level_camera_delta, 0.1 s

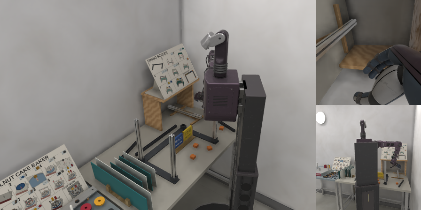R 255 1000 1772, 34 74 59, -81 -10 58, 33, tips 12 16 104, 18 62 105, 4 62 106, -10 63 102, -23 65 92. Base. Camera 1157, -3 50 87, 100 7 0

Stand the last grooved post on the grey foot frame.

R496503502499506506501t500500500i500501500m500500499r500500500l500499500 B500500500
